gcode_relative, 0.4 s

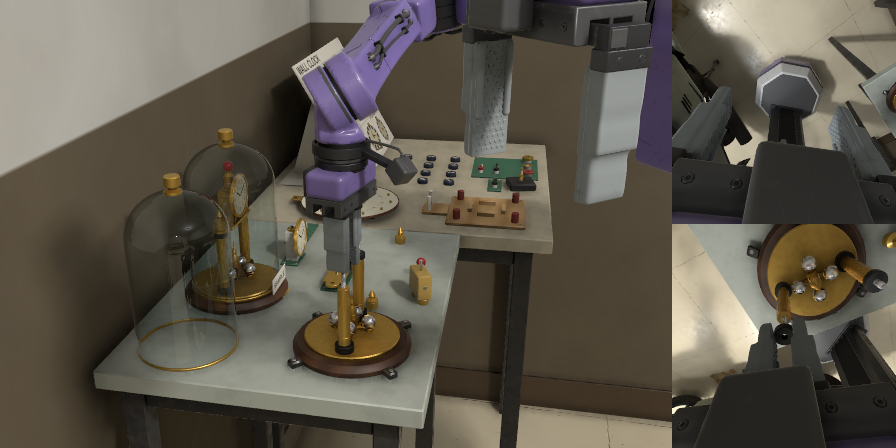R 451 -308 155, 0 0 -100, -81 -58 0, 17. L 531 125 414, 0 0 -100, 0 -100 0, 94. Base. Camera 836 473 551, -40 -84 -37, -90 44 -2

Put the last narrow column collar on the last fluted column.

T1 G91 G1 X0.2 Y-0.9 Z-3.1 A0.0 B0.0 C0.0 S0.0
